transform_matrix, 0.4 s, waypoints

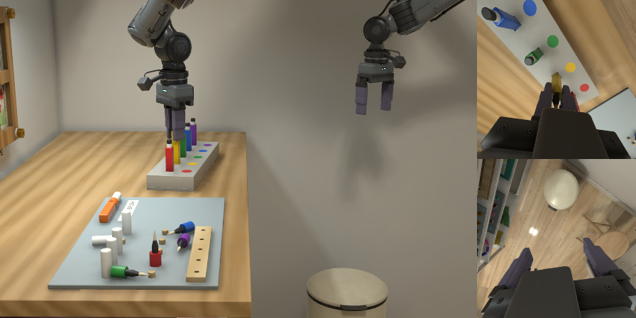R 80 -250 139, 0 0 -100, -17 -99 0, 94. L 343 240 109, 0 -1 -100, -97 24 0, 19. Base. Camera -761 1309 437, 63 -74 -25, -76 -65 0
right matrix: 0.985 -0.170 0.003 0.080 -0.170 -0.985 0.004 -0.250 0.002 -0.004 -1.000 0.139; gripper: 0.094
left matrix: -0.241 -0.970 -0.004 0.343 -0.970 0.241 -0.012 0.240 0.013 0.001 -1.000 0.109; gripper: 0.019
base: 0.000 0.000 0.000

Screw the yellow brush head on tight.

left matrix: -0.902 -0.432 -0.012 0.343 -0.432 0.902 -0.006 0.240 0.013 0.000 -1.000 0.109; gripper: 0.013
